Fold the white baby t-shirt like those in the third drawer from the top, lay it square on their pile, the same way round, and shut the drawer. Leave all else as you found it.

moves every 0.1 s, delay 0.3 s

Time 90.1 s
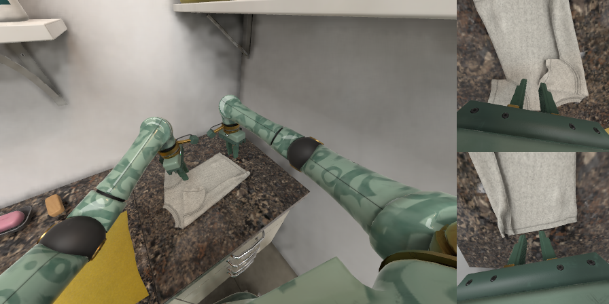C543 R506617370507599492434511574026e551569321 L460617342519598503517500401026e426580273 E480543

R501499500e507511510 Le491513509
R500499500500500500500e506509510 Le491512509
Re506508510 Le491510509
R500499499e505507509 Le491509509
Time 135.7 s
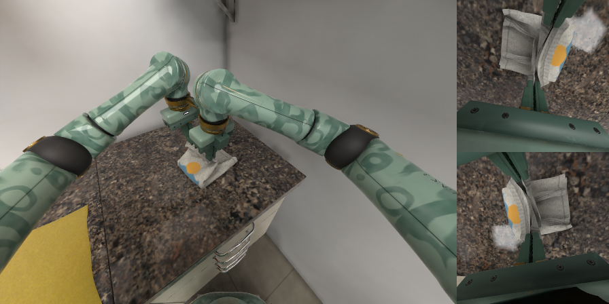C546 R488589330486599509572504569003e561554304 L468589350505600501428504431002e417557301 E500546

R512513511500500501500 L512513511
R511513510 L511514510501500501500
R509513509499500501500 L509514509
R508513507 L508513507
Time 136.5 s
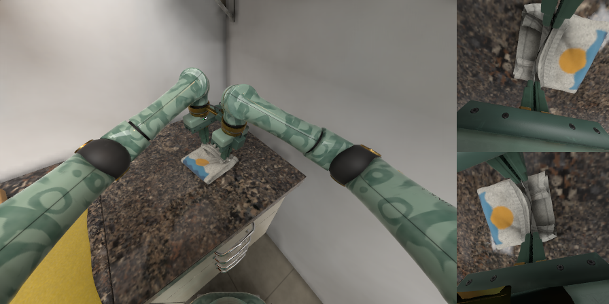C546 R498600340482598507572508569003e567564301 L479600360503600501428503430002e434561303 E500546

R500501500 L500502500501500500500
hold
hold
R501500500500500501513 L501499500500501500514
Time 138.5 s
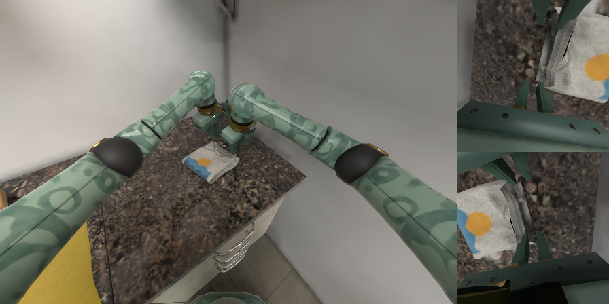C546 R507600348491598517573495569016e570562301 L487600368513598512429517432016e441560303 E500546

R498495498
hold
L500500500
R498499498501500501493 L499499497499500499493
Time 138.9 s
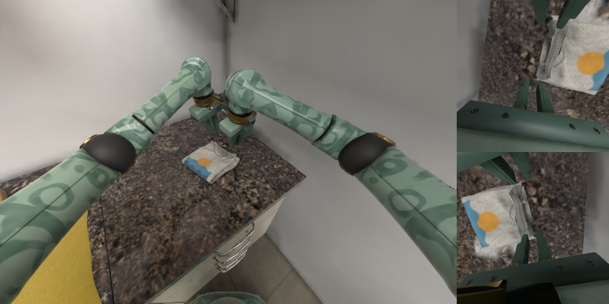C546 R506592347493598518572492569016e569557303 L486592367514598514429520433016e438558304 E500546

R488499493502499504500e497508498 L496501486495500498500
R477501487503499506497e493512497 L492504474492501498497e486512496
R474508482e491513497 L486510472494501499500
R478515481501500502500 L482517477497501499497
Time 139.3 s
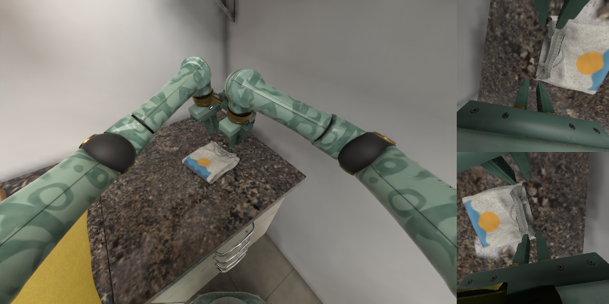C546 R506592347493598518572493569008e569557303 L486592367515598513429519432009e437558304 E500546

R486520487 L486522486
R493523493 L493523493499500500500
R498520497 L498520497
R500514499 L500514499
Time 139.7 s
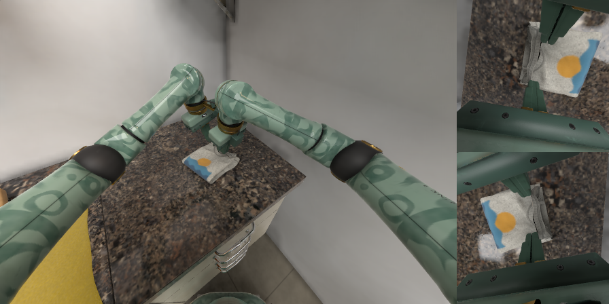C546 R496595341487597521572494569000e566562302 L481596357517598505429516432000e429565301 E500546

R501507500 L500507500
hold
hold
hold
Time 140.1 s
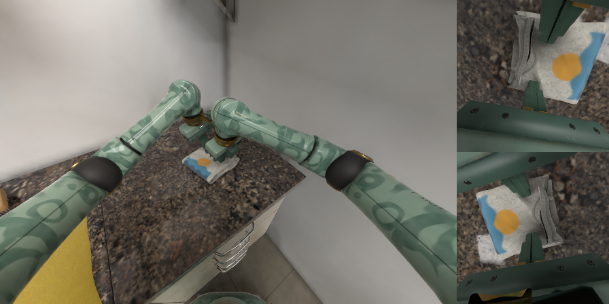C546 R494604339487597521572495569000e565568300 L479604355517598504429515432000e427570299 E500546

hold
R502499502 L503500502
R505500505499500500500 L506500504500500501500
R508500508 L508500506
R509501508 L509501507
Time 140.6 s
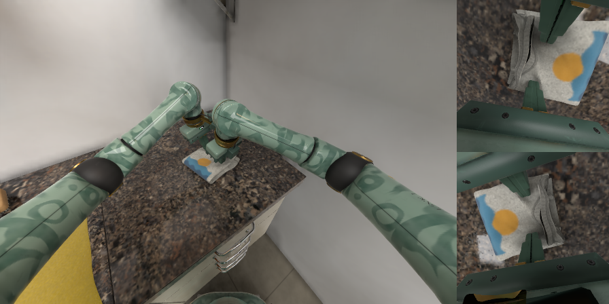C546 R495604339487597521572495569000e565568300 L479605356517598504429515432000e427571298 E500546

R509501508 L509500508
R509501507 L508500507
R509500508 L508500507
R508500507 L509501507
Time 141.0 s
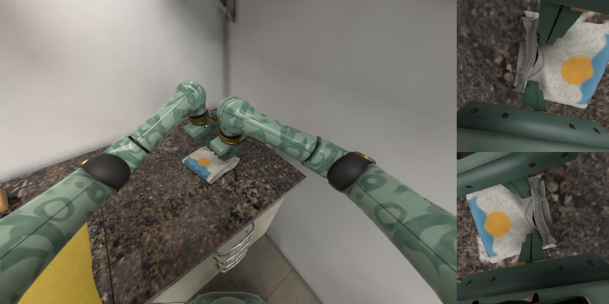C546 R498605343487597520572496569000e566568300 L483606359516599504428514432000e431569300 E500546

R508501507 L508500508
R508501507 L508501507
R507501507 L507501506
R507502506 L507501506
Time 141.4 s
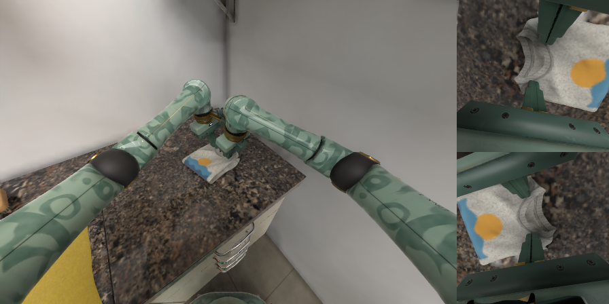C546 R501605346487597520572496569000e568568299 L486606362516599504428514432000e437567301 E500546

R506502505 L506501506
R505502504 L506502504
R504501503 L504501503
R503500502 L503500503
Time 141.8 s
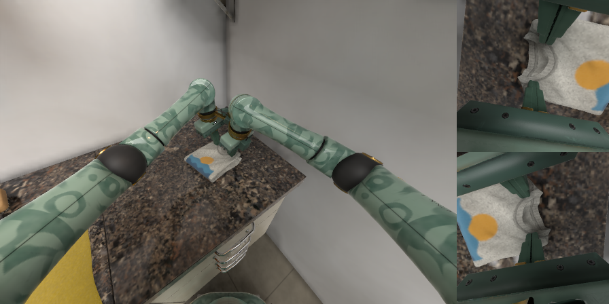C546 R505606349487597520572495569000e569568299 L489607365516599504428514432000e442564302 E500546

R501499501
L500499500
hold
hold
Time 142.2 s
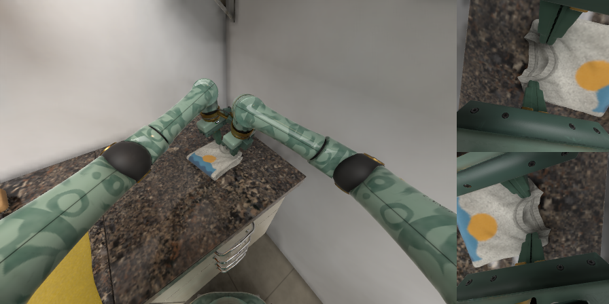C546 R506607350487597520572496569000e570568299 L491607366516599504428515432000e445562302 E500546

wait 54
R499489498 L499488499
R499478497500500499500 L498477499
R500473497 L497471499
R500476497 L496473497500500499500
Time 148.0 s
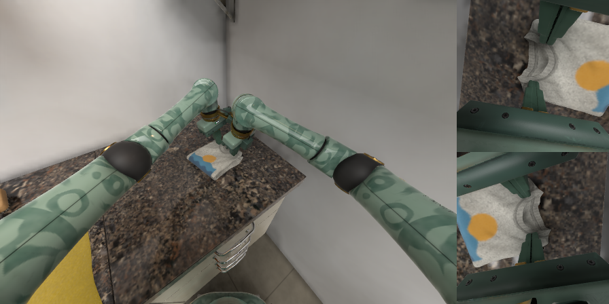C546 R506606350487597520572496569000e570568299 L491607366516599504428515432000e445562302 E500546

R500483498 L489477489498502500500
R500491499 L480480479496504502500
R501494499 L475482474495505503500
R501495499 L475483473495506502500
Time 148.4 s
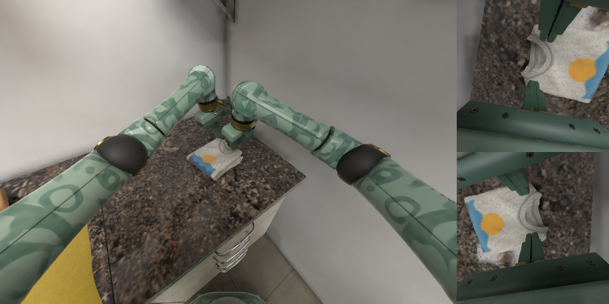C546 R506597350487597520572495569000e570562301 L490597366516599505429515432000e443559303 E500546

R501495500501500500500 L476482474494506502500e465487499
R501495500 L476482473494505503500e464479499
R501495500 L475481472494505503500e463473498
R501495499 L477483474494505502500e468475496
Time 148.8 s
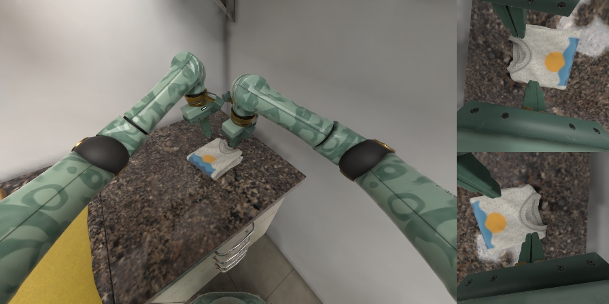C546 R506594349487597520572495569000e571560302 L480589357514599498424510436000e432559303 E500546

L485489483495503501500
hold
hold
hold
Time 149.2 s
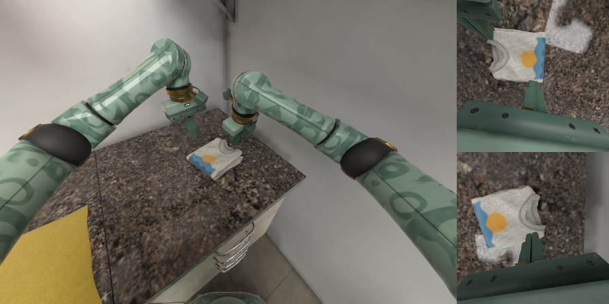C546 R506592349487597521572494569000e571559302 L470582346509599490419502442000e417550302 E500546

L508492485496500497540
L518485471492500494540
L522482465491500493540
L523482463490501493520
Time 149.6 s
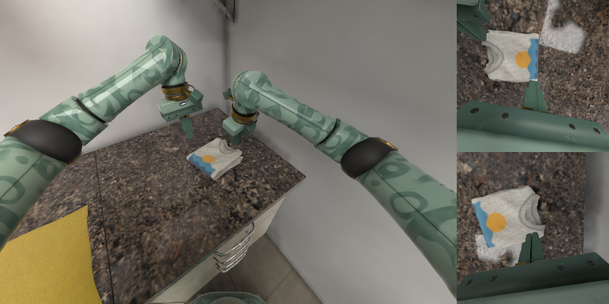C546 R507592349487597521572494569000e571559302 L469581344509599488418500442000e415548302 E500546

L522481463490501493500
L522481464489500493500
L522481464489500493500
L521482466490500493500e502501501
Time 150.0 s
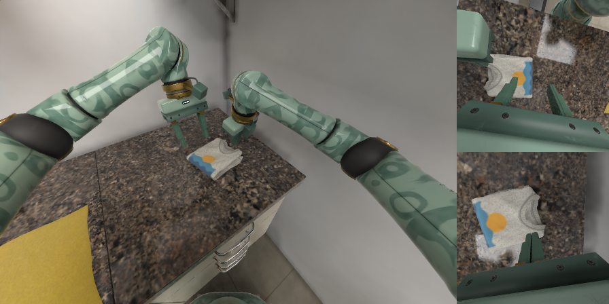C546 R507592349487597521572494569000e571559302 L477574331517596476418501442060e413544302 E500546

L513488478
L505495491497500498500
hold
L500500499
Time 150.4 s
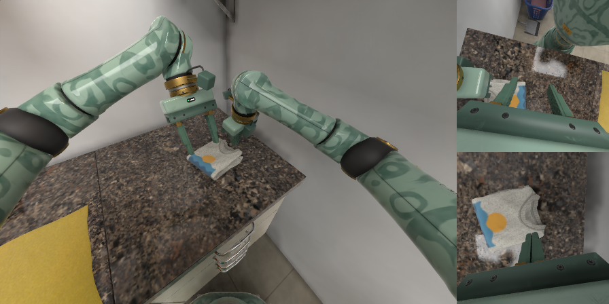C546 R507592349487597521572495569000e571559302 L486567317526589463418500443060e413543302 E500546

R500499500500500500540 L499500498500499500500
R497499501500500500540 L495500495501494501500
R494499501500500501540 L489500491502489502500
R492500501500500501540 L485500489502486502500
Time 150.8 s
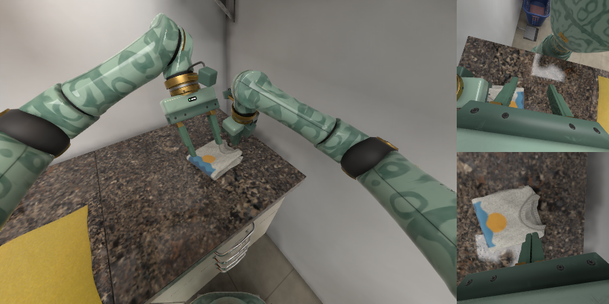C546 R507592349488597521572494569000e571559302 L487566314528588461418500443060e413543302 E500546

R493500502500500501540 L485500488502486503500
R493499502500500502540 L485500489502485503500
R494499502500500502527e493504500 L485500489502485503500
R493500502 L485500488501486503500
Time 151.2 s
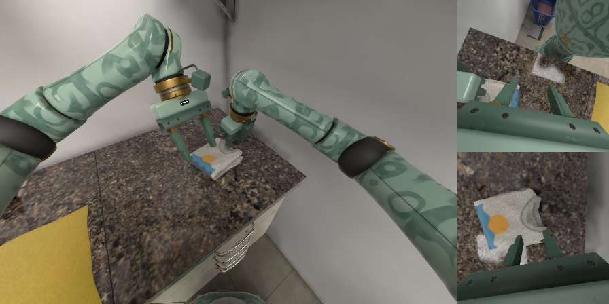C546 R505592350487597521572495569041e570559302 L483566311531589467427500432060e406543299 E500546

R493500502501500501500 L485500489501486503500
R494499502 L485500489502486502500
R494499502500499501500 L485500489502486502500
R493499503500499501500 L485500489502486503500
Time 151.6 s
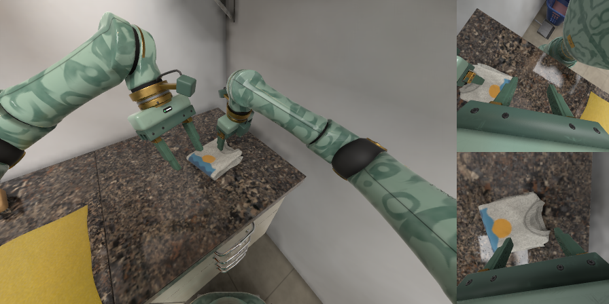C546 R502592351485597520572497569085e567560302 L476566307533591476443499418060e396542294 E500546

R492499503500500502500 L485501489502486503500
R489501504 L486502487501486502500
R485502506501500501500 L486502484500487502500
R482502508502500501500 L486503483500487502500
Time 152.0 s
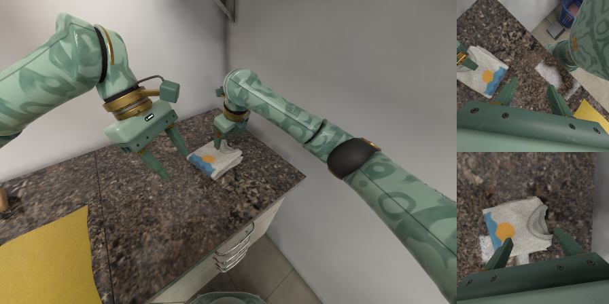C546 R499592353483596521572498570085e564560302 L470566303533593486462500408060e388541287 E500546

R481502508501500502500 L486503484500487501500
R482502507501500502500 L486503484500487501500
R482502508501500502500 L486503483499487501500
R482502508501500502500 L486503483499487502500
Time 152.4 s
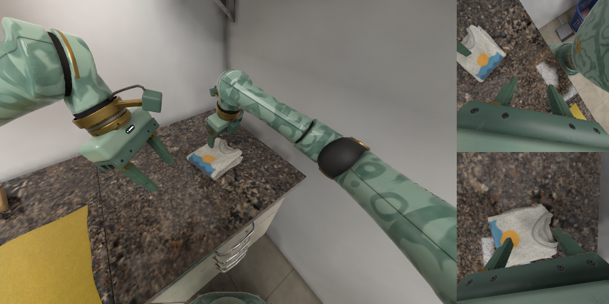C546 R493593356481596522572498569085e558560303 L464568296532594494482500402060e380539280 E500546

R482503507 L486503484500487502500
R483503507502500501500 L487502487500488501500
R483502507502500502500 L491501492499492501500
R489501505
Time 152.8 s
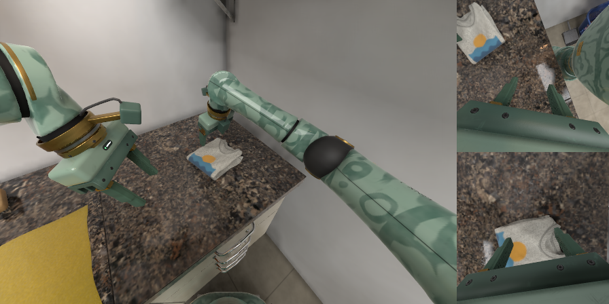C546 R485594359479595522572500569085e550559302 L458569290531595500501500400060e374537271 E500546

R497500502
hold
hold
hold
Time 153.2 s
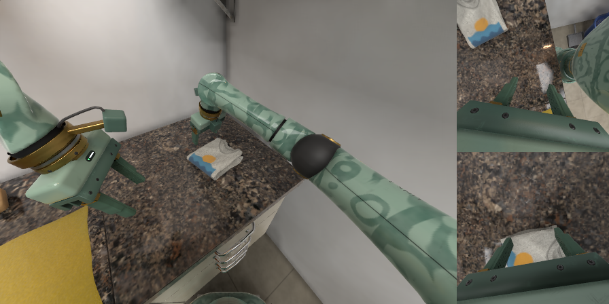C546 R479595362477594524572500569085e543557302 L454570286530595503513499401060e370536266 E500546

hold
R486511507
R474522513501500501500
R478526510
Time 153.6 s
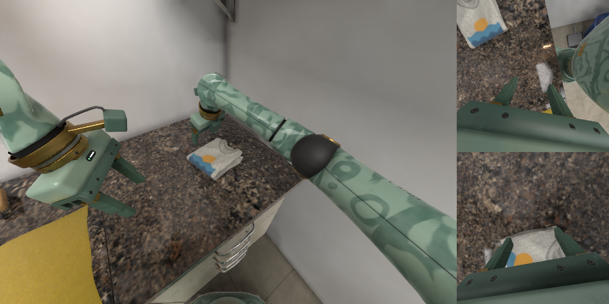C546 R479595362477594524572500569085e543557302 L454570286530595503513499401060e370536266 E500546

R491524505
R499519502
R500513500
R500507499
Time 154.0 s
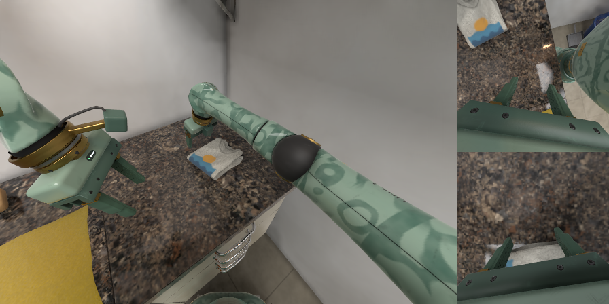C546 R472604366476594525572500569085e533555299 L454570286530595503513499401060e371536266 E500546

R500503500
hold
hold
R502499494
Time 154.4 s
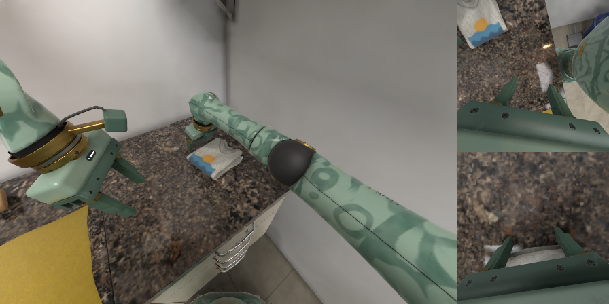C546 R471609367476594525572500569085e531557298 L454570286530595503513499401060e371536266 E500546

R505499489499500499500
R507499487
R506499488498501499500
R506500488498501498500
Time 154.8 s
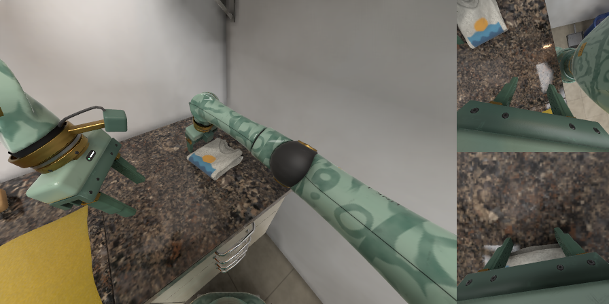C546 R472609365476594525572500569085e532558298 L454570286530595503513499401060e371536266 E500546

R506500487498501498500
R507500487498501498500
R507499488498501498500
R506499488498502499500
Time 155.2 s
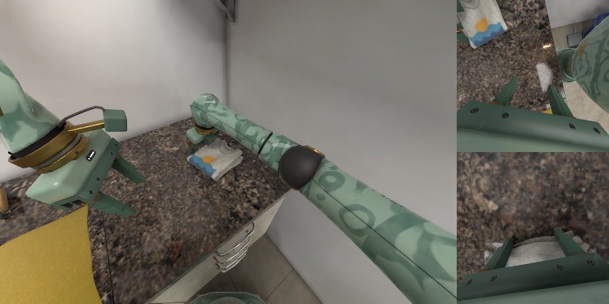C546 R474609360479595523573500568085e538562299 L454570286530595503513499401060e370536266 E500546

R506500488498502499500
R506500488498501498500
R506500488498501498500
R506500488498501498500
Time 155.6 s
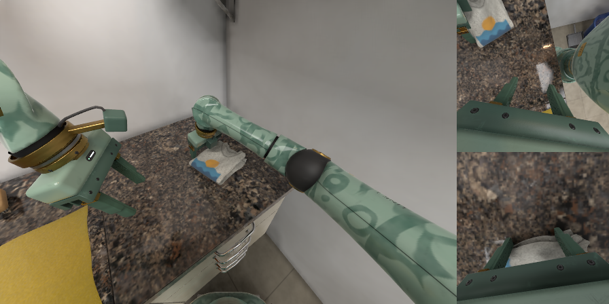C546 R477609355481596521574500567085e542565299 L454570286530595503513499401060e370536266 E500546

R507500488498501498500
R507500487498501498500
R506500487497501498500
R506500488497502499500
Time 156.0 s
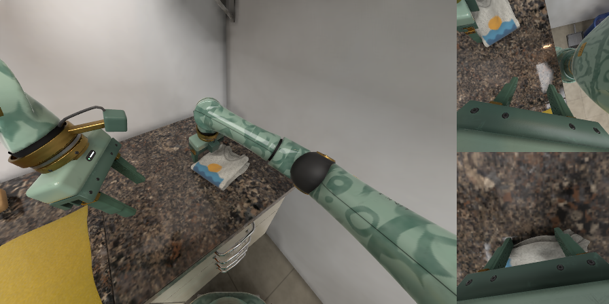C546 R479609350484597519575500566085e545567299 L454570286530595503513499401060e370536266 E500546

R506500488498502499500
R506500488498501498500
R506499488498501498500
R504499493
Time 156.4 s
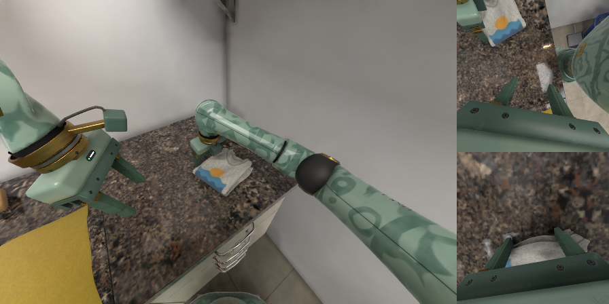C546 R482609345487598516577500564085e548568299 L454570286530595503513499401060e370536266 E500546

hold
hold
hold
R500499499
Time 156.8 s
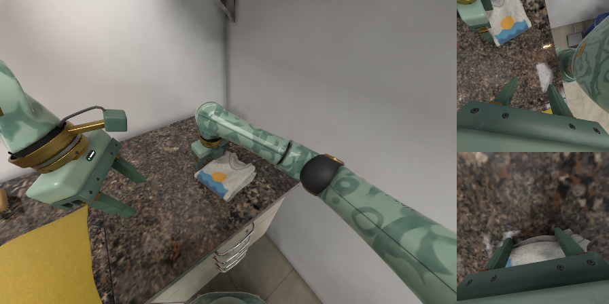C546 R484609341489598514578500563085e551569299 L454570286530595503513499401060e370536266 E500546

R501499498499501500500
R503500495499503499500
R505500493499504499500
R506500492498505499500
R506500492498506499500
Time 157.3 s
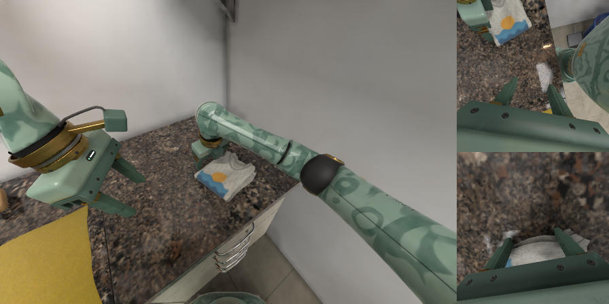C546 R484609341489599513578500562085e551569299 L454570286530595503513499401060e370536266 E500546

R505500491498505499500
R505500491498505498500
R505499491498505499500
R506499492498504499500
